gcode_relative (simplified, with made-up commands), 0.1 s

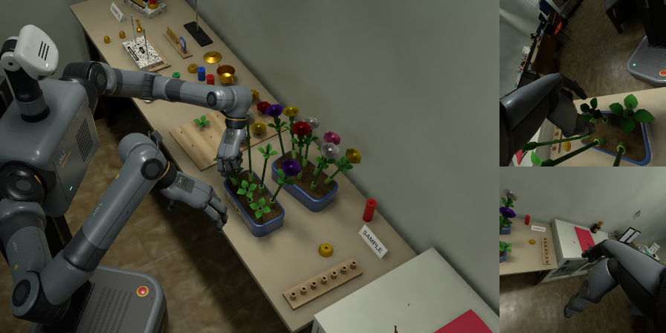R 500 -176 1260, 0 0 -100, 100 0 0, 96, tips 17 -13 122, 29 106 123, 6 107 125, -18 107 121. L 497 226 960, 25 1 -97, 25 97 7, 33, tips 16 -13 124, 27 -80 125, 6 -44 74, -13 -40 67. Base. Camera 758 -931 2333, -12 64 -76, 98 19 1

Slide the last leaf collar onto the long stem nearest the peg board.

T2 G91 G1 X-2.9 Y0.0 Z10.8 A0.0 B0.0 C0.0 S32.4
